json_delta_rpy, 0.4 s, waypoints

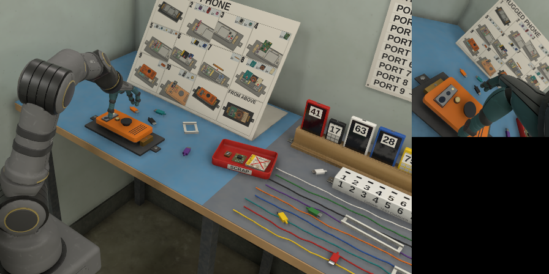R 509 150 91, 3 4 -100, 100 -1 3, 81, tips 12 -11 103, 18 89 104, 3 90 105. Base. Camera -326 -687 804, 69 45 -56, 58 -81 7

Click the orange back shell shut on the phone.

{"arm": {"position": {"x": -24.4, "y": -0.3, "z": 76.0}, "rotation": {"roll": 0.4, "pitch": -0.2, "yaw": 0.0}, "thumb": {"thumb_x": 0.1, "thumb_y": -0.3, "thumb_z": -0.1}, "index": {"index_x": -0.1, "index_y": -0.2, "index_z": -0.3}, "middle": {"middle_x": 0.1, "middle_y": -0.6, "middle_z": 0.0}}, "base": {"forward": -0.1, "left": 0.3, "turn_left": 0.0}}
